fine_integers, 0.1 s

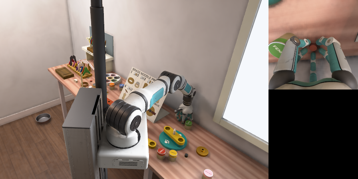R 483 559 17, 0 0 -100, 35 94 0, 37, tips 0 -27 147, 25 -8 147, 15 21 147, -16 21 147, -26 -8 147. Base. Camera 93 -645 1004, 1 85 -52, 100 1 4
48340,55889,1747,5514,30915,13,3722,0,-2691,14681,2535,-783,14700,1532,2147,14691,-1583,2132,14702,-2565,-826,14665,0,0,0

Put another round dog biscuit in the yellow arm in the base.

48340,55882,1753,5514,30911,24,3643,0,-2583,14679,2404,-784,14706,1497,2058,14698,-1491,2033,14700,-2558,-813,14696,2,-3,0
